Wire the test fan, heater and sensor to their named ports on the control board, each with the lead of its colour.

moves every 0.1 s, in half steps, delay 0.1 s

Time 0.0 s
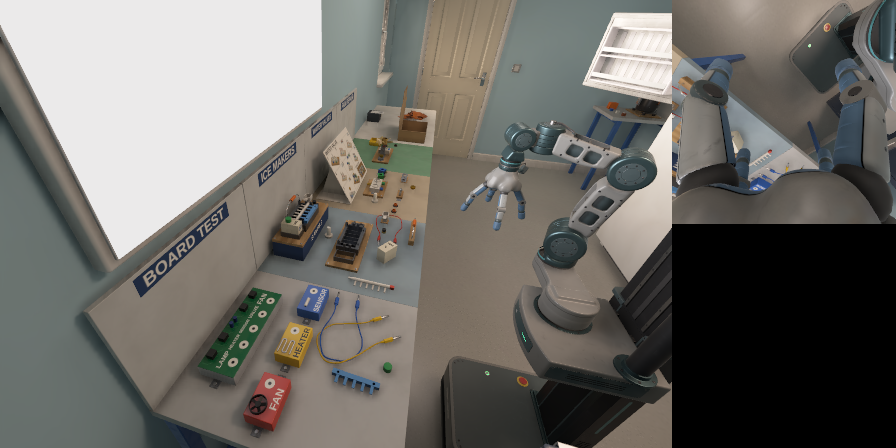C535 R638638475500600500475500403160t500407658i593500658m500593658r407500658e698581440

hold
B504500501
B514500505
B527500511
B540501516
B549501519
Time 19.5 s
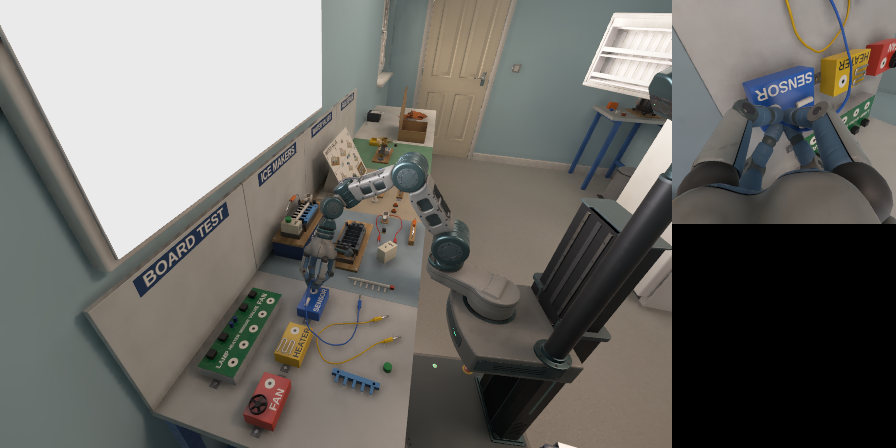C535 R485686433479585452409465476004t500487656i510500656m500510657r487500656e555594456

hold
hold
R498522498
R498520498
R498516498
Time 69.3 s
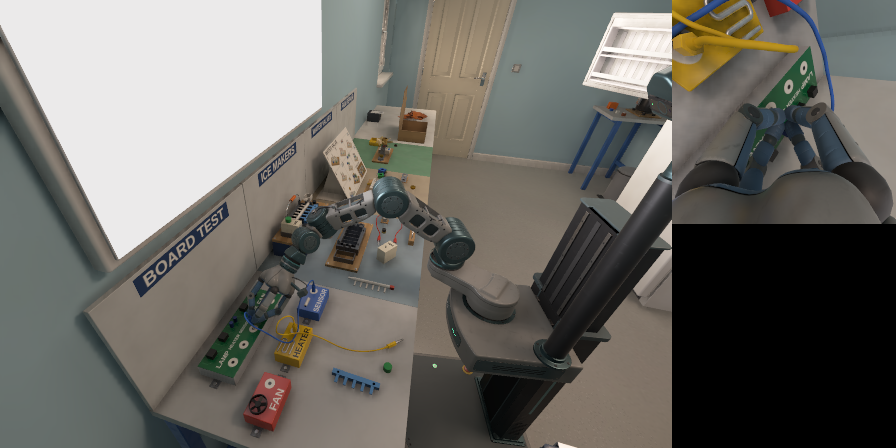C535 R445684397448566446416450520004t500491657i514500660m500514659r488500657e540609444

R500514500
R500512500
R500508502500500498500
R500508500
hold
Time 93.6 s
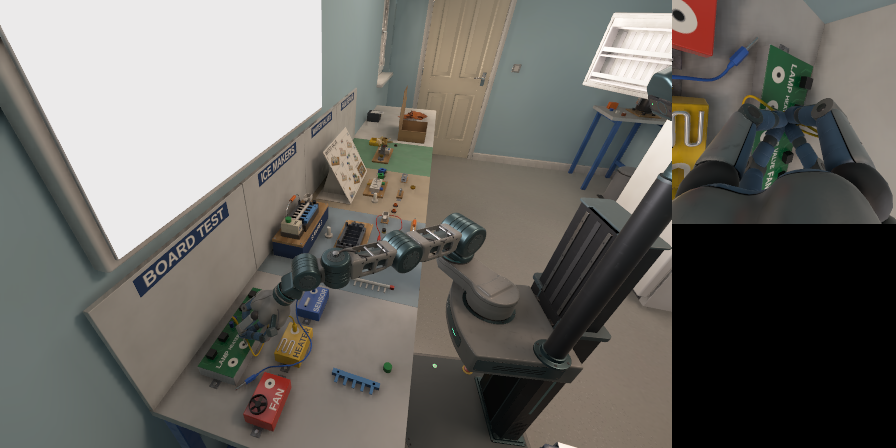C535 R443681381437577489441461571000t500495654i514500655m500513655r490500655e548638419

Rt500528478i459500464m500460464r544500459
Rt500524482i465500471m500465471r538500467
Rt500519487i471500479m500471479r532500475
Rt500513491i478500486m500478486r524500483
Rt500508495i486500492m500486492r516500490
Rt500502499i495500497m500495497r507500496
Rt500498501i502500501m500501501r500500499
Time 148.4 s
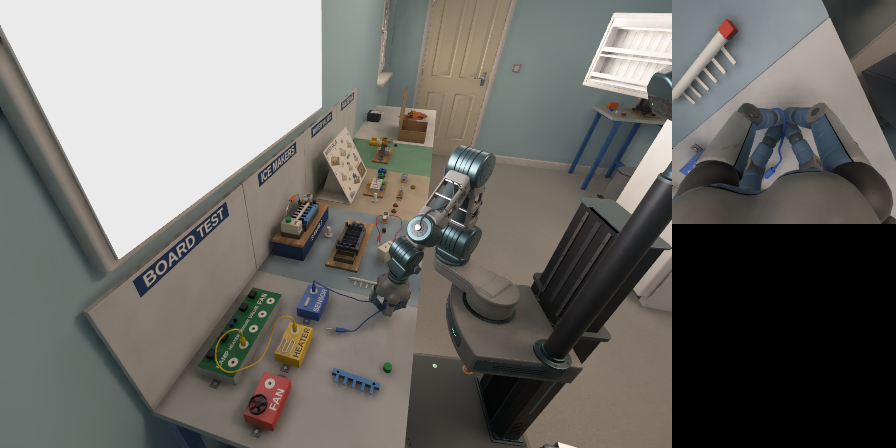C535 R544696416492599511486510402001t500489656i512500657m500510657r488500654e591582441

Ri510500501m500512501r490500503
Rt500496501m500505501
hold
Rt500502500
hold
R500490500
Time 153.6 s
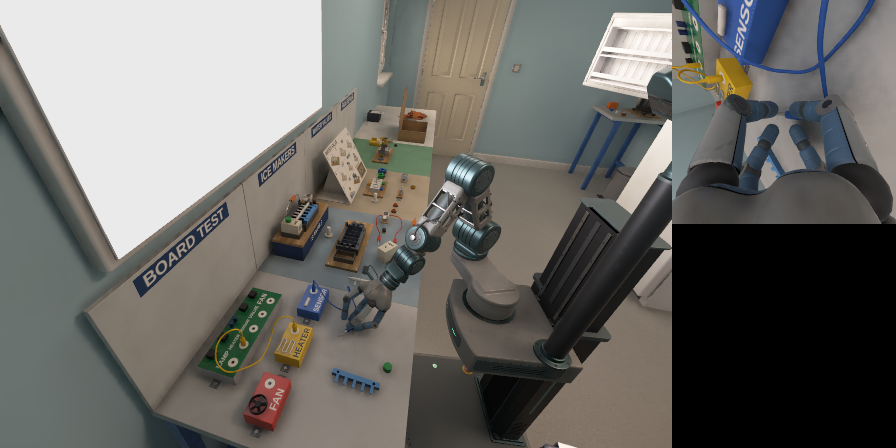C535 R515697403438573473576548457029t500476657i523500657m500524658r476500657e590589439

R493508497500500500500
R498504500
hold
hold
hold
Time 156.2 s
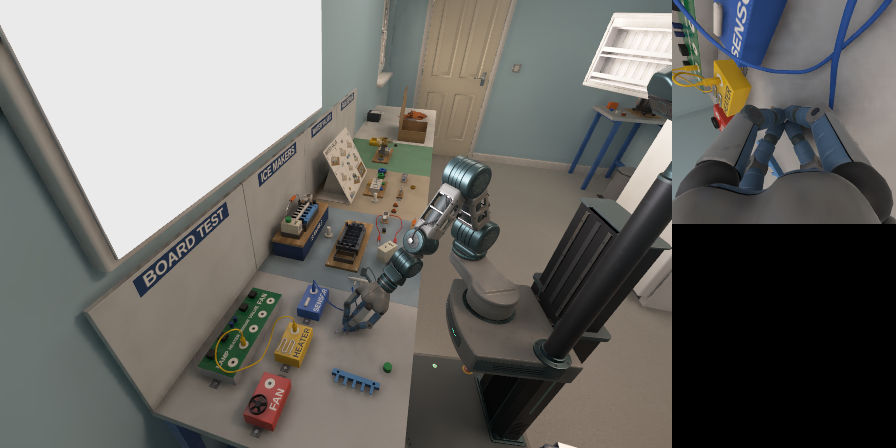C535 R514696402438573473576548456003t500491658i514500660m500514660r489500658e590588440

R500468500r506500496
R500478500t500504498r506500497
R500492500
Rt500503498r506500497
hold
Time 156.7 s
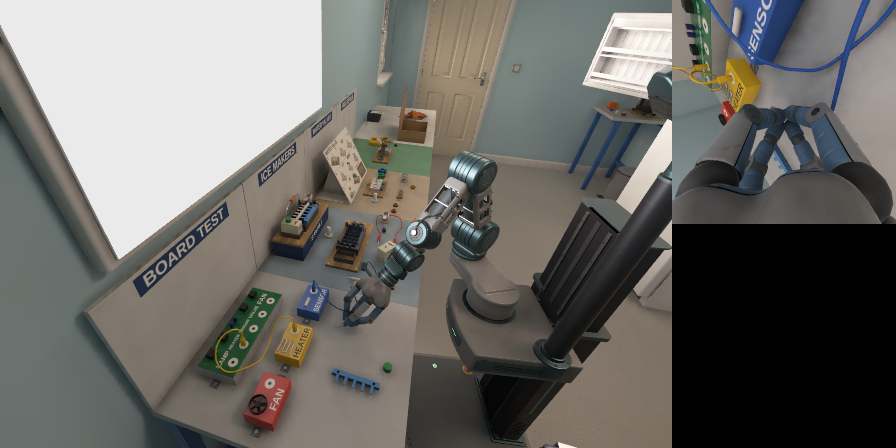C535 R514691402438573473576548456004t500491658i514500660m500514660r489500658e593586442

R500496500498502500500r505500497
R497478503491508496500
R495458505481514490500
R489448507475520487500t500503498
R485448507472522486500
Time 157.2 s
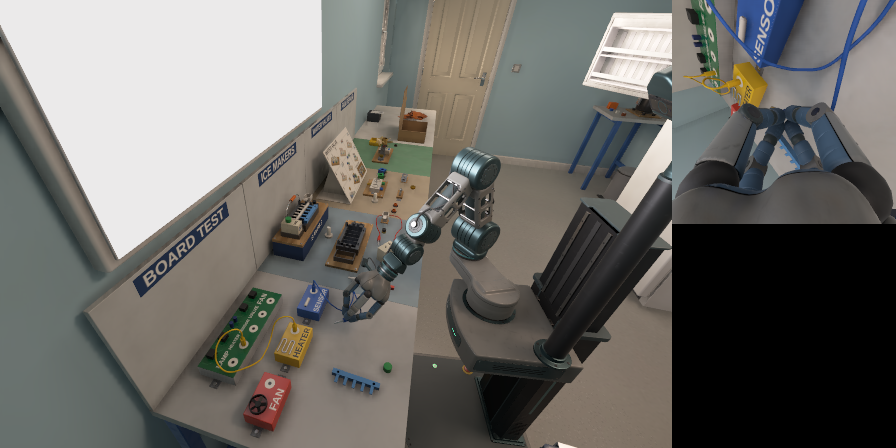C535 R513685403439573471574540446004t500490657i514500660m500514660r489500658e596585444

R480450511474522485500r504500497
R476452514474522485500
R474454514472522484500t500502498
R473458516472522484500t500502499r504500498
R469458517474522483500t500502499
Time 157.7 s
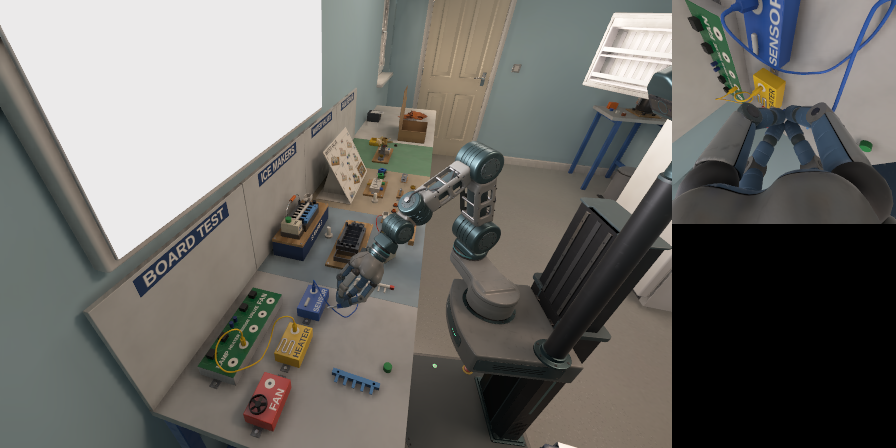C535 R508672406442574464564513424004t500490657i514500660m500514660r488500657e600583450

R467460518474522483500
R465462516474522483500
R463464517476522483500
R461468517475520481500
R459470518473522481500t500502499
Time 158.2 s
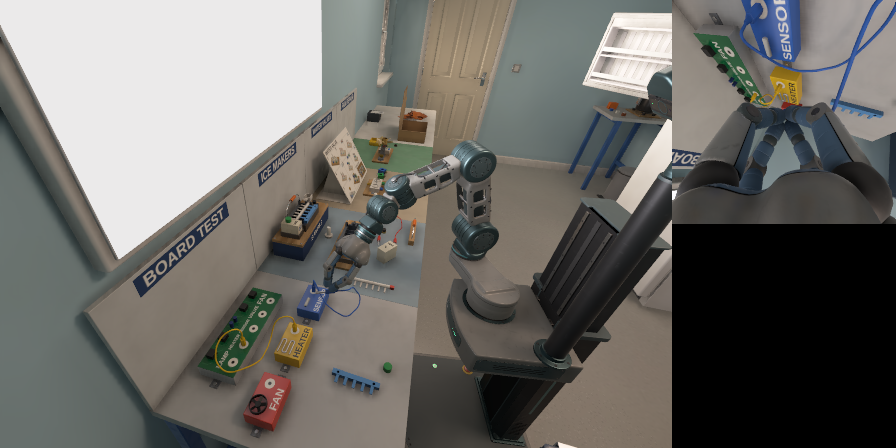C535 R497661411447573458545482412004t500490657i514500660m500513660r488500657e595584453

R456470516475522481500
R456472514475522481500r503500498
R454476513475522481500
R452478515475522481500
R449480512475522481500
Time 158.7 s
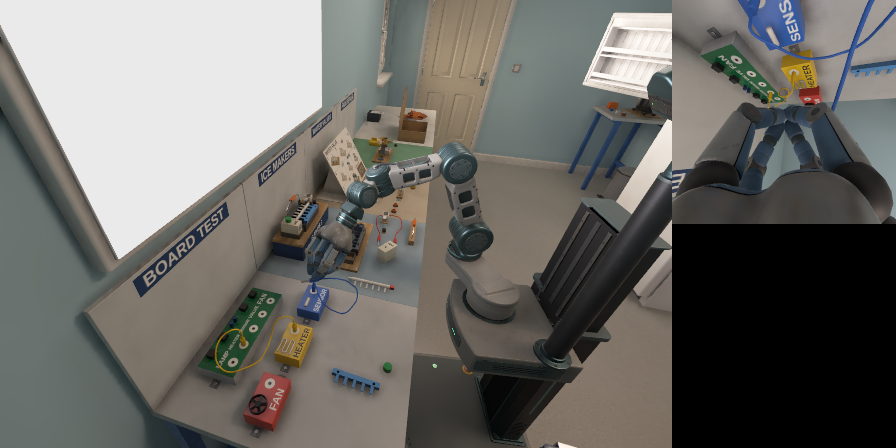C535 R485653415451572451520455413004t500490657i514500660m500513660r488500657e584587456

R448484508477522481500
R448488504477520479500
R447490502477520479500
R446494498477522479500
R445496494477522479500
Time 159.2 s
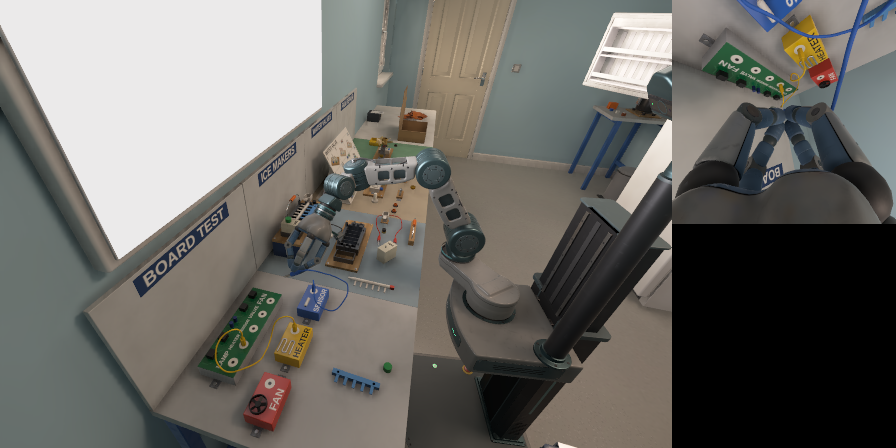C535 R473650416454571446495438422004t500490657i514500660m500513660r488500657e571591457

R446502488477522479500
R447508485478522476500
R450510480478520476500
R454514478478520476500
R457520475478522476500
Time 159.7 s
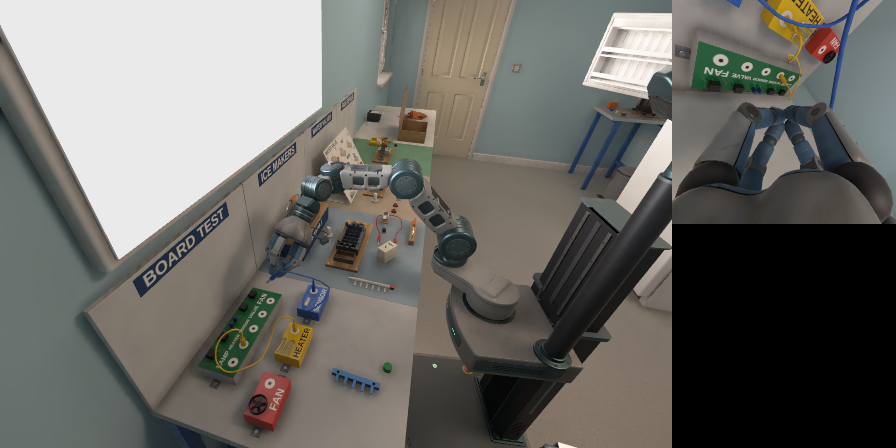C535 R459652412459569440466427440004t500490657i514500660m500513660r488500657e553599455

R459524474478522476500
R463528472478520476500
R467534473480520476500
R474538475480520476500
R476540477480520474500
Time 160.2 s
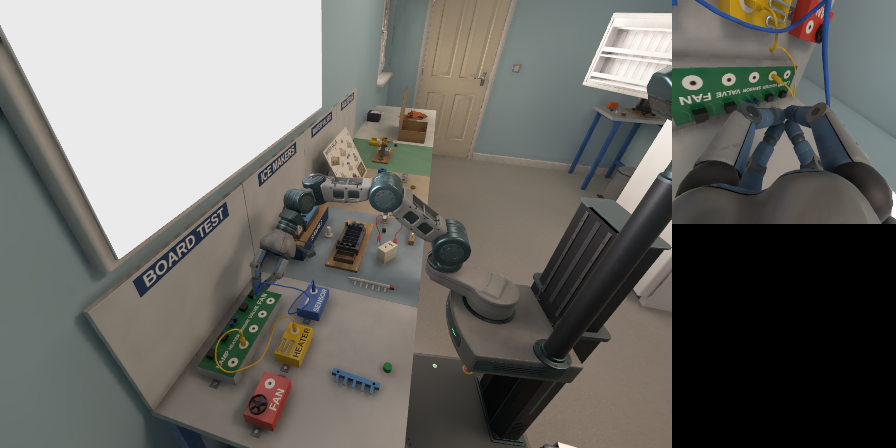C535 R448660404463565434437430466004t500490657i514500660m500513660r488500657e537610451

R480544482480520474500
R484550483480518474500
R491548488482518475500
R492546494484516477500
R495540497488510484500
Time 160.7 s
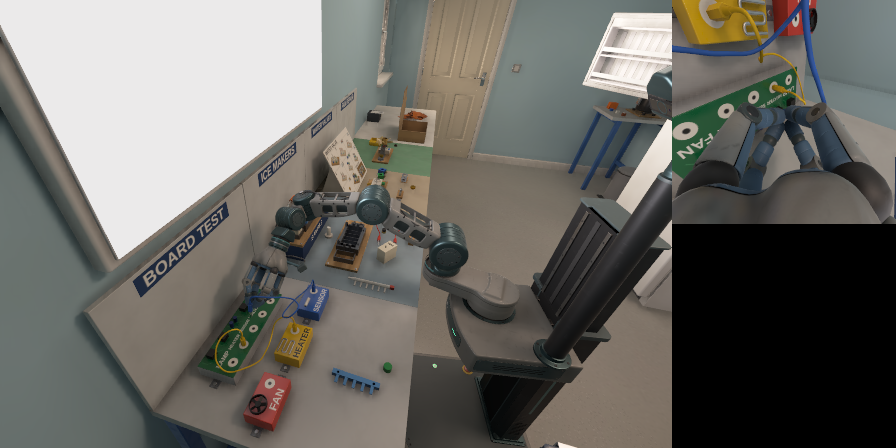C535 R445672400466562430419442487004t500490657i514500660m500513660r488500657e530618449

R498536498494506493500
R500530498
R502524498500500500500
R500516500
hold
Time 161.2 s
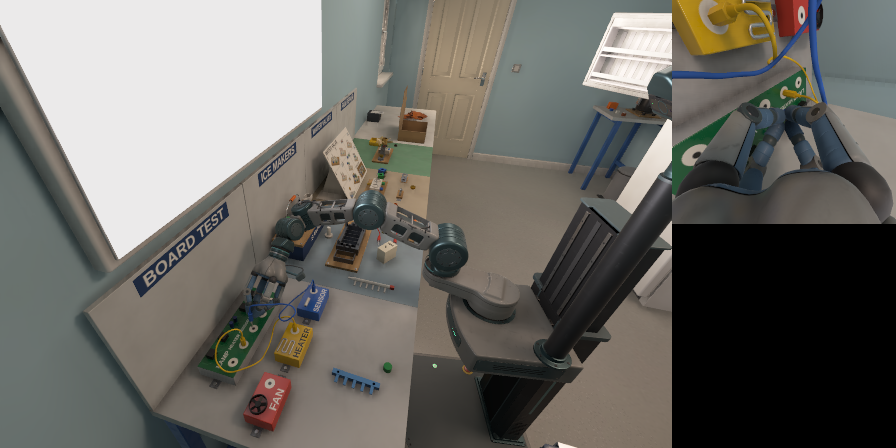C535 R444680399467561428416446493004t500490657i514500660m500513660r488500657e528623449

hold
hold
hold
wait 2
R500500498507500496500
R500502498513500493500
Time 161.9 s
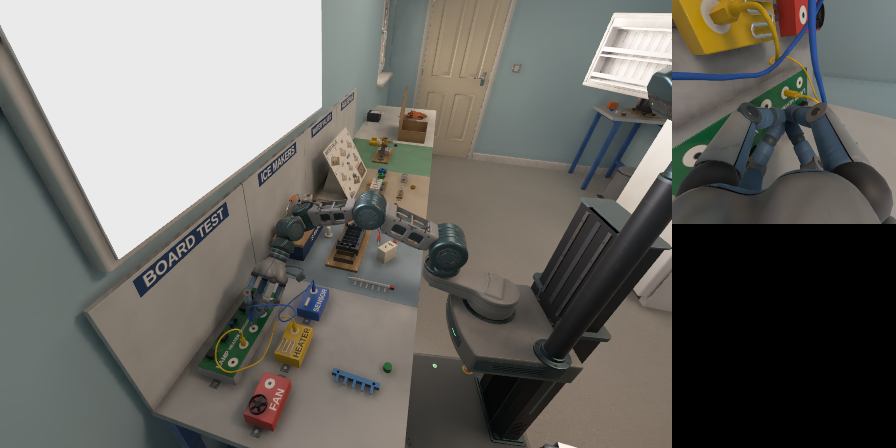C535 R444681400467563430415447492004t500490657i514500660m500513660r488500657e528623449

R499506496509500494500
R498508500
R498510502
R500512502
R502514500
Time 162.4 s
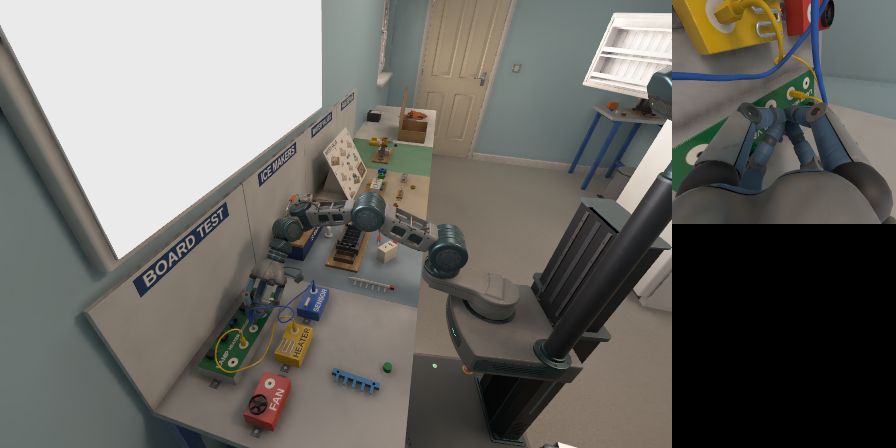C535 R444683399469567432414450490004t500490657i514500660m500513660r488500657e527623447

R500514500
R500514500
R500512500
R500510500
hold
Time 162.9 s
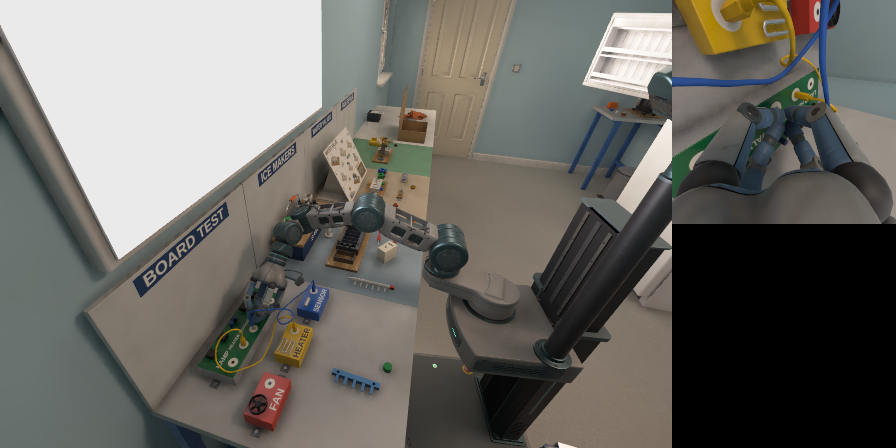C535 R444685399469566432414449490004t500490657i514500660m500514660r488500657e527624447

hold
hold
R502508498
R502510498
R500512498
R500512500
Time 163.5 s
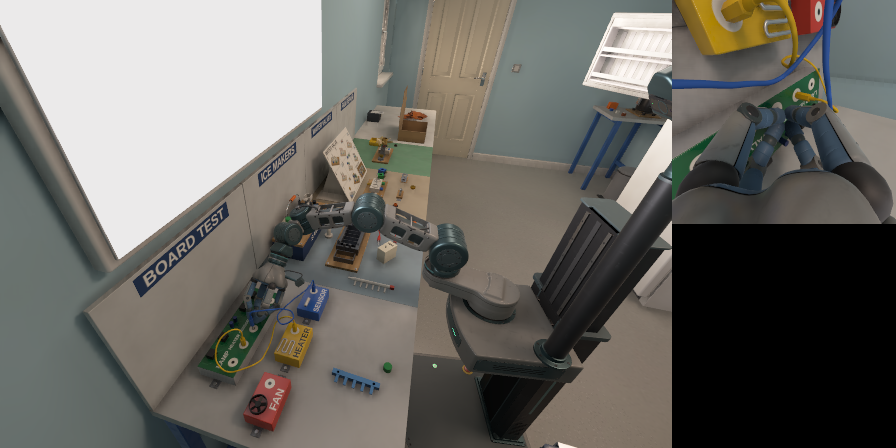C535 R444686399469566432414449490005t500490657i514500660m500514660r488500657e527624447

hold
hold
hold
R500506498
R500504498
R500500498
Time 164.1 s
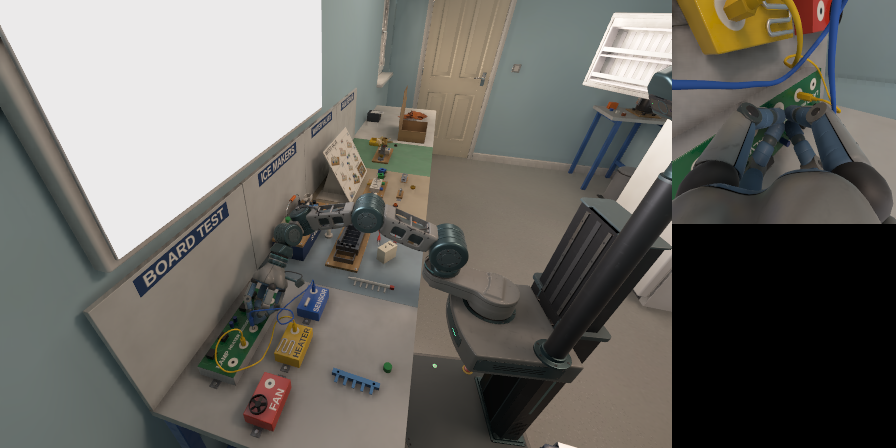C535 R444687399469566432414449490005t500490657i514500660m500514660r488500657e527625447

R500498498
hold
hold
hold
hold
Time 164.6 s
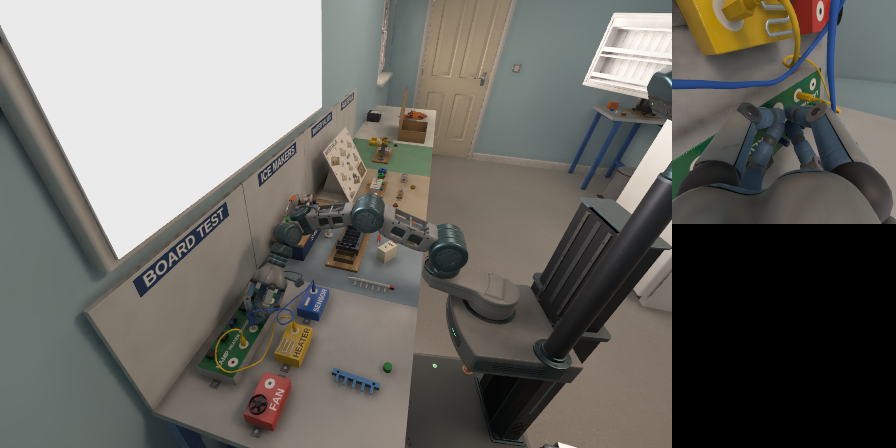C535 R444686399469567432414450490005t500490657i514500660m500514660r488500657e527624447

Rt500499499i493500496m500493496r501500499
Rt500488501i503500498m500503498r490500501
Rt500477501i514500498m500515498r478500501
Rt500476501i518500499m500518499r476500501
Rt500485500i518500499m500516499r484500500
Rt500495500i509500500r493500500
Rr497500500
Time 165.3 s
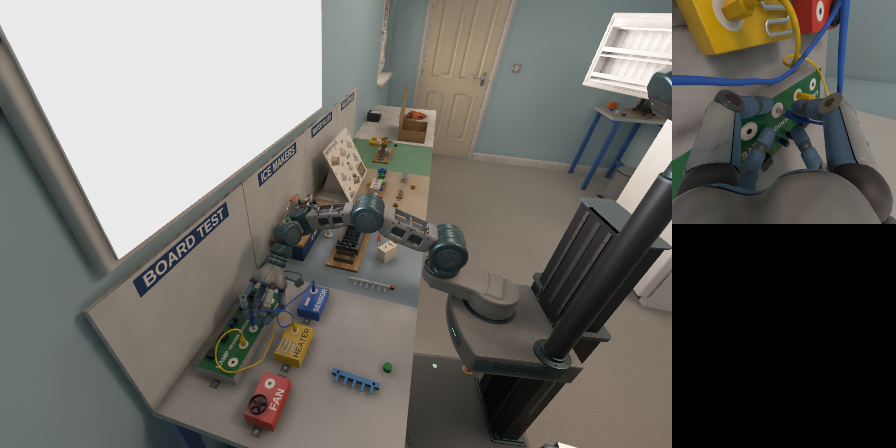C535 R444686399469566432414450490047t500464658i531500658m500531658r467500657e527624447

Rt500501500m500501500r499500501
Rt500502500
Rr499500501
hold
Rr499500501
hold
Rt500501500
Rr499500500
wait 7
R499492494510500498500t500506500i494500500m500495500r504500500e504494491
R497486488520500496500r505500500
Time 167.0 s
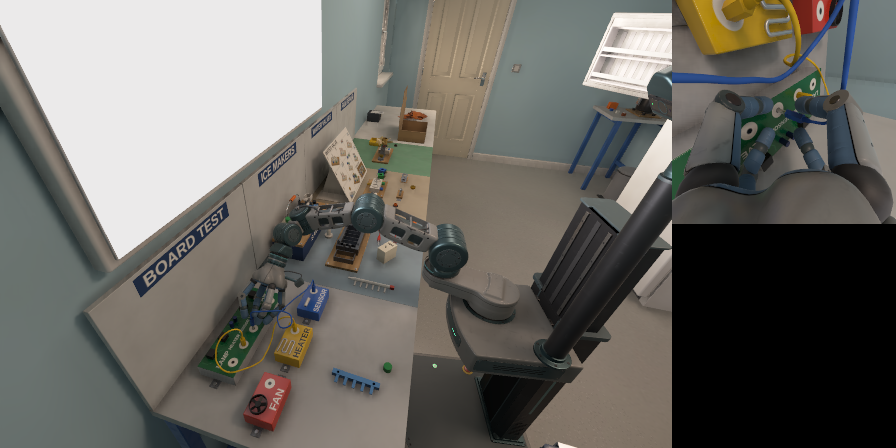C535 R444686399469567432414450490046t500467658i533500658m500533657r468500657e527624447

R496480482524500497500t500506500i494500500m500495500
R496482482524500497500t500506500i494500500m500495500r505500500
R496482484524500497500t500506500i494500500m500495500r505500500
R495482487522500497500t500506500i494500500m500495500r505500500
R496488491514500497500t500506500i495500500m500495500r505500500
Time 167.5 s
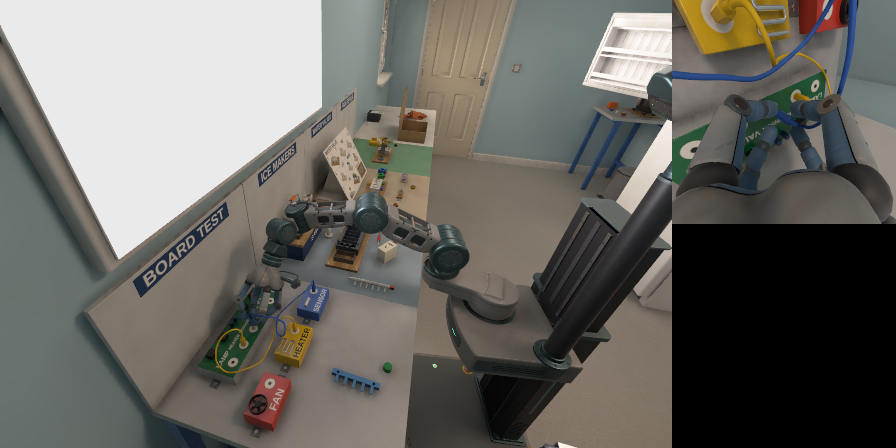C535 R443682396472581448412456479028t500478658i523500658m500525657r475500657e527618437

Rt500506500i495500500m500495500r505500500
R500500502502500500500t500506500i495500500m500495500r505500500
Rt500506500i495500500m500495500r505500500
Rt500506500i495500500m500495500r505500500
Rt500506500i495500500m500495500r505500500
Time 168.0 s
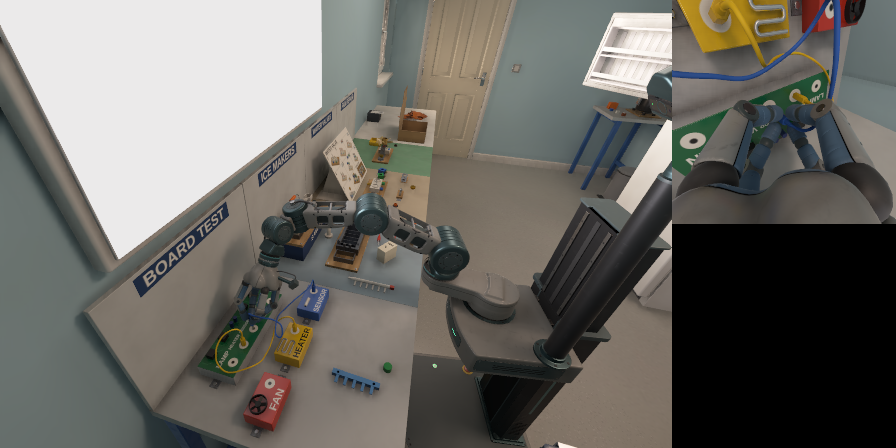C535 R443681395473583452412458477013t500486658i516500658m500518658r482500657e527618436

Rt500501499i495500500m500500499r505500500
Ri500500499m500500499r505500500
Rt500510495i488500494m500487494r510500495
Rt500524486i468500478m500466479r530500479
Rt500529481i460500468m500459470r537500469
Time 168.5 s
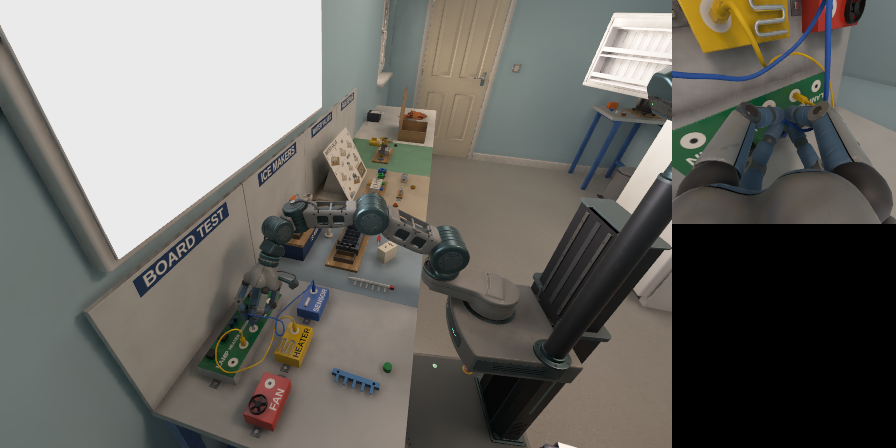C535 R443681395473583452412458477009t500489657i514500658m500517658r487500658e527618436

Ri462500469r536500471
Rt500529479i459500465m500457465r538500467
R498502498t500533474i455500456m500452456r543500459
R498508498498500502500t500534472i454500454m500450453r544500456
R500514498499500504500
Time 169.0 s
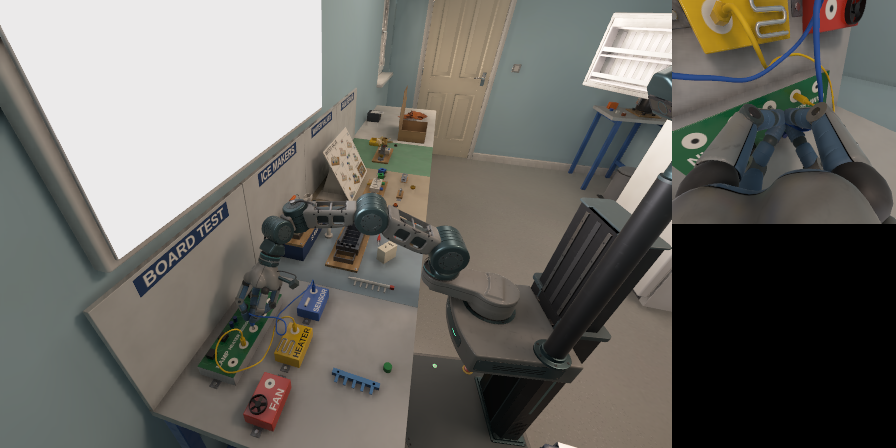C535 R443681395473583452412458477004t500493656i510500656m500516657r490500656e527618436

R500520500499500504500
R498526498
R495530497
R498530498
R497528497
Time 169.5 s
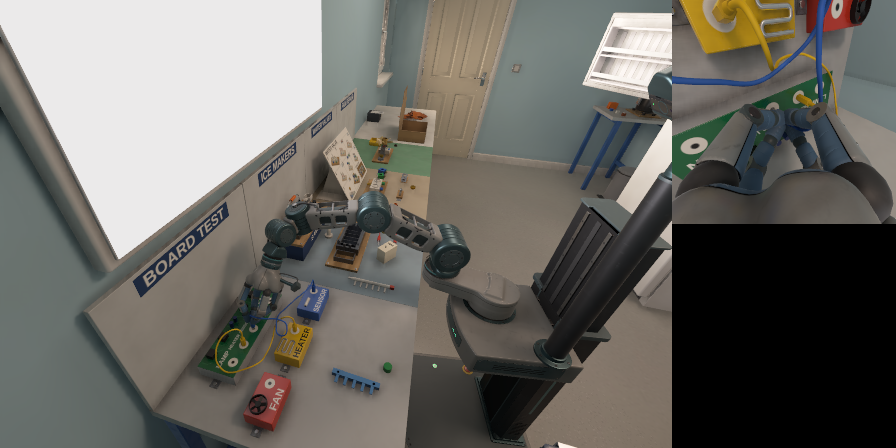C535 R444684396471582451413456477003t500493656i509500656m500516657r490500656e528617437

R497526497
hold
hold
R497520497
R497526497
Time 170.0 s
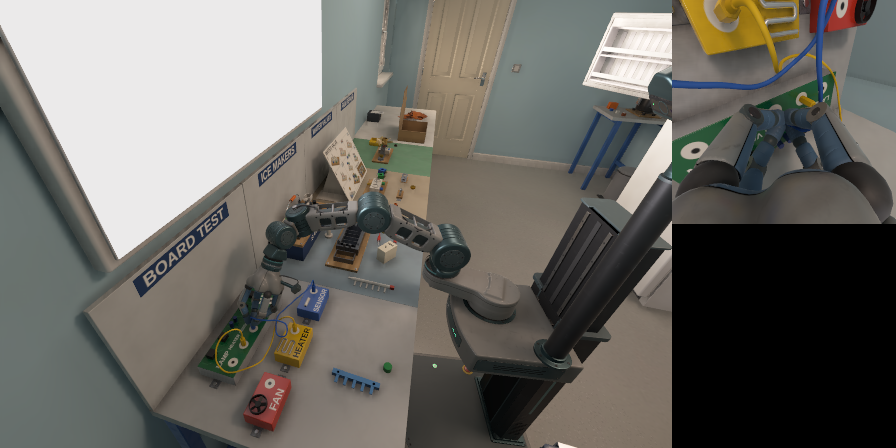C535 R444686396471582451413456478003t500493656i509500656m500516657r490500656e528618437

R497528497
R497526495
hold
hold
R497516495
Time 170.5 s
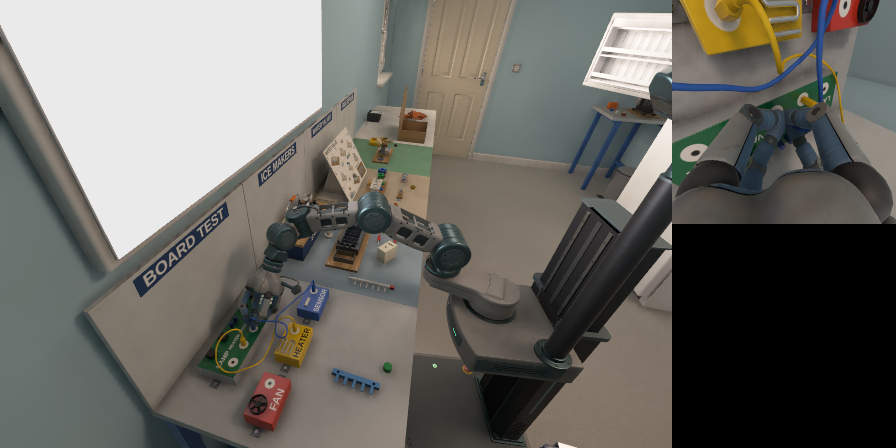C535 R444686396470582451413455478003t500493656i509500656m500516657r490500656e528618437

R497506495
R497504495
R497502495
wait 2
R497500497t500529477i458500461m500454459r540500462
R497498497t500513489i477500482m500471480r523500482
Rt500492499i504500498m500497496r497500498
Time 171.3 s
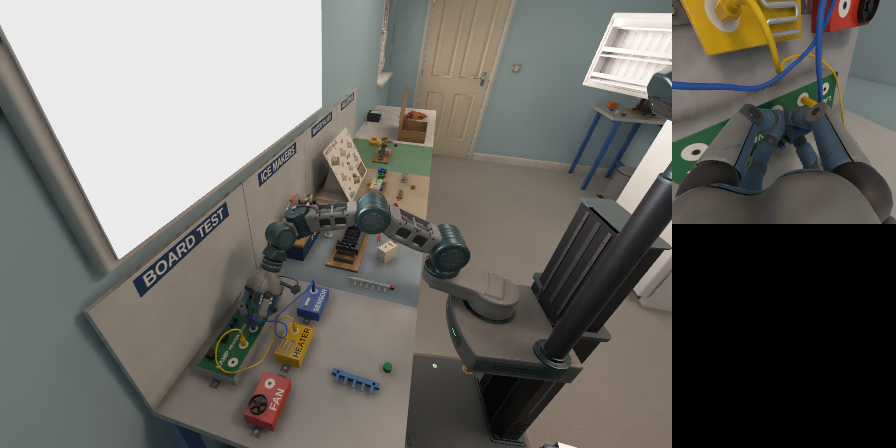C535 R444686396472583451413457477004t500493656i509500656m500516657r490500656e528618437

Rt500484502i514500502m500508500r487500502
R500490500i515500502m500509500
R506482507i514500502m500509501
R510474516i511500502m500504501
R511464520i507500501m500500501
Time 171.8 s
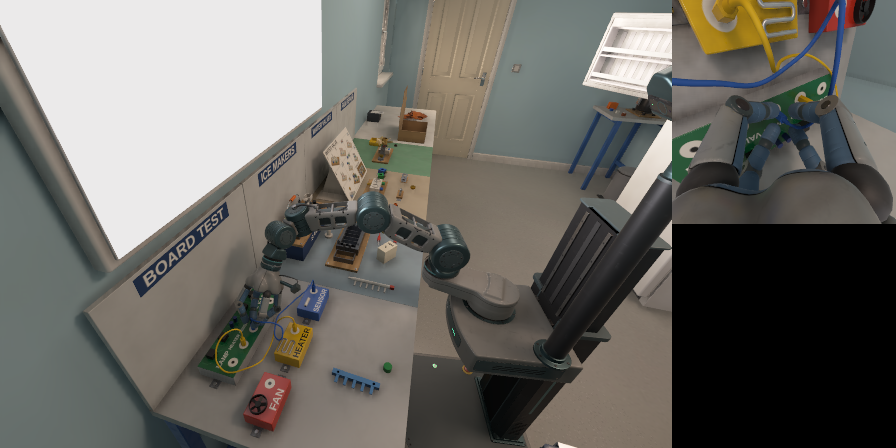C535 R444684396471583451413456477027t500478657i523500657m500524657r478500657e529617437

R513456522m500499500
R513454522i501500500
R513460520i496500500
R512466518502500498500i495500500
R525468527507500494500i495500500
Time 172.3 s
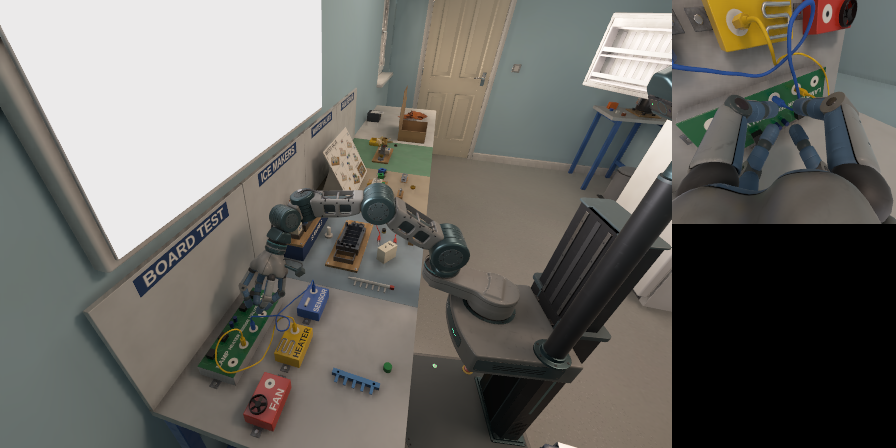C535 R447673401471582451413456477028t500477658i529500658m500524657r477500657e532612441

R543470544514500489500
R564478563522504481500
R575488577528510471500
R580494582529514467500e523478511
R580500582528518463500
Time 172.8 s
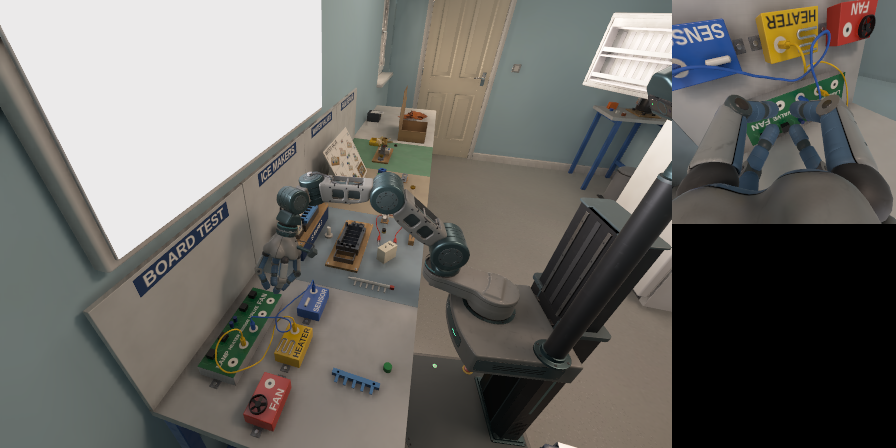C535 R462667418484593468406476476028t500477658i524500658m500524657r477500657e540603444

R581502584528524461500
R582506582526530461500
R582506582524534460500
R581506586520538461500
R575508577516542462500
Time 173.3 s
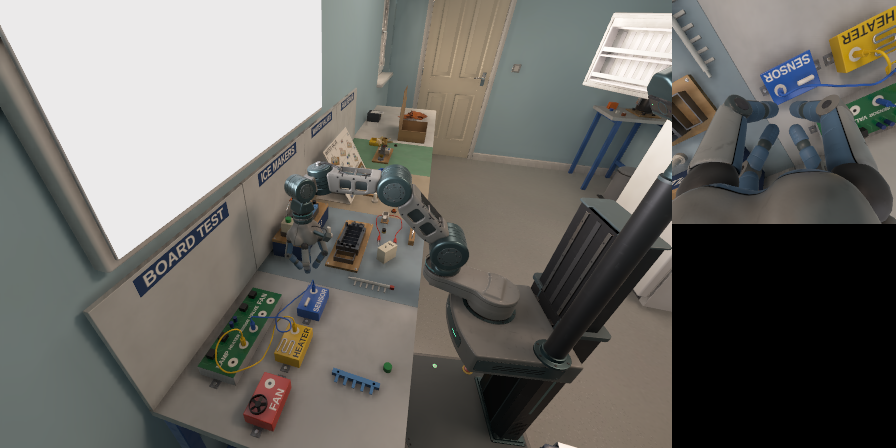C535 R482667439509599489400509496028t500477658i524500658m500524657r477500657e543599445

R575508579514544464500
R573508576510546465500
R571508578509550467500
R570508572507550470500
R569508577506550474500
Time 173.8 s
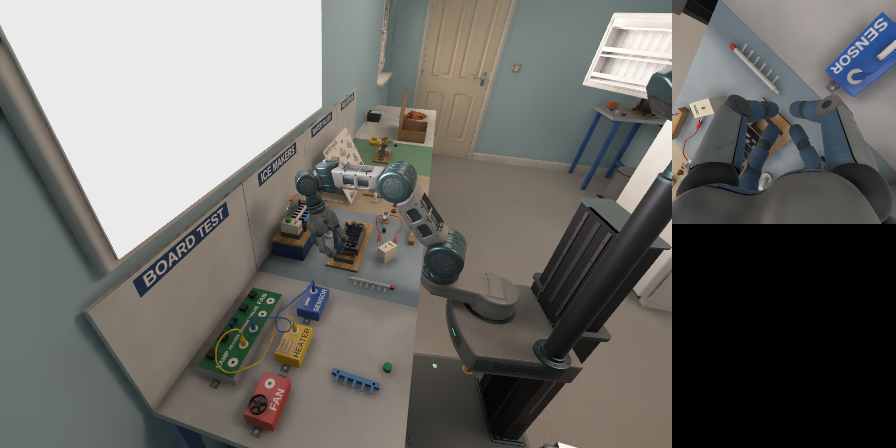C535 R505669461538592488419540542028t500477658i524500658m500524657r477500657e546598449

R569508577505552476500
R568508575505552476500
R568510573503552479500
R568512575504554481500
R570512574502554483500
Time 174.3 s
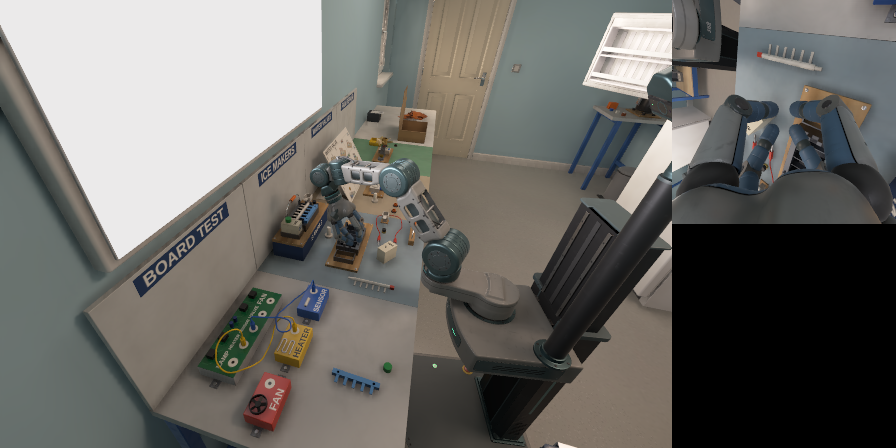C535 R522671479547584471453551573028t500477658i524500658m500524657r477500657e549600459

R570512574503554485500
R571514576503554487500
R573514578505556487500
R575518577506554488500
R575520575504554489500
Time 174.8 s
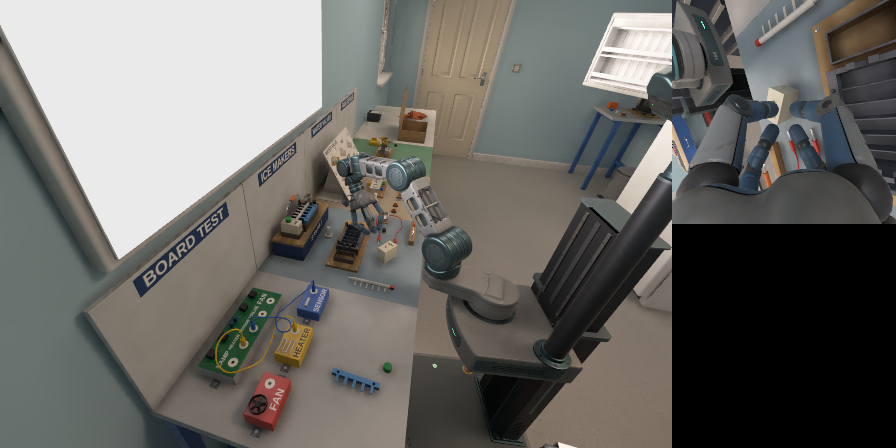C535 R543675501535578449509552585028t500477658i524500658m500524657r477500657e561605479

R575524575504554489500
R572526574504552489500
R564528565504544489500
R553530554502536491500
R538528539503524495500
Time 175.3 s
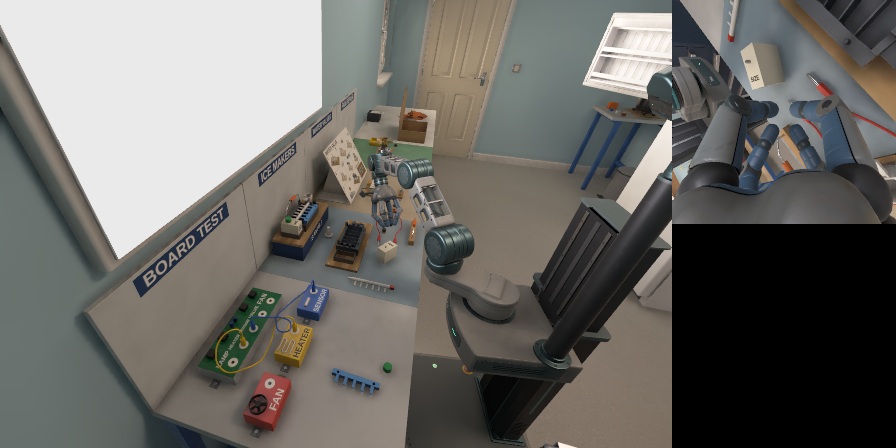C535 R561682520517577439551547572028t500477658i524500658m500524657r477500657e572615495

R527524527503514497500
R516522515
R509520510502502500500
R503512503
R500504500
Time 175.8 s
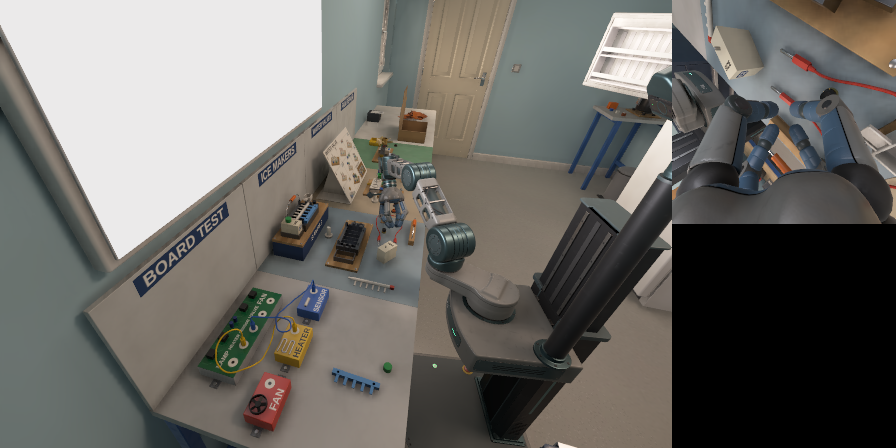C535 R567688526512578438559544567028t500477658i524500658m500524657r477500657e575618499

hold
hold
hold
R500500500500502500500
R498502500
R498502498498502500500
